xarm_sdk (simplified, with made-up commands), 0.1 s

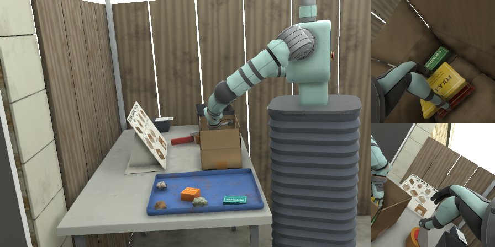R 389 -289 287, 34 47 -82, 77 36 53, 52, tips 13 7 104, 18 71 105, 3 72 105. L 411 -16 67, -6 16 -98, -31 94 17, 67, tips 12 3 105, 18 -77 108, 3 -75 106. Base. Camera -116 1678 660, 36 -90 -25, -93 -35 -8
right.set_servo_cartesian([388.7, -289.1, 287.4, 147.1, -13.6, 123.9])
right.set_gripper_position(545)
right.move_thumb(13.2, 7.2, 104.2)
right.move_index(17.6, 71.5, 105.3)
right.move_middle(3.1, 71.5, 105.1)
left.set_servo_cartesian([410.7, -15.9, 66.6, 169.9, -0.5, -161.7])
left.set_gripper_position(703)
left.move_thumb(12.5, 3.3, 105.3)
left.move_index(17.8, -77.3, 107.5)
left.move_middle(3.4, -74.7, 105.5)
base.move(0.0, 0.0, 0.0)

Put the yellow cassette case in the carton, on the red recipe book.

right.set_servo_cartesian([388.7, -288.9, 287.4, 147.0, -13.6, 124.0])
right.set_gripper_position(540)
right.move_thumb(13.3, 7.2, 104.1)
right.move_index(18.1, 70.9, 105.3)
right.move_middle(3.2, 71.0, 105.2)
left.set_servo_cartesian([410.6, -14.5, 48.9, 170.2, -0.2, -161.7])
left.set_gripper_position(540)
left.move_thumb(12.3, -12.8, 107.3)
left.move_index(17.6, -72.3, 108.3)
left.move_middle(3.2, -63.6, 103.9)
base.move(0.0, 0.2, 0.0)
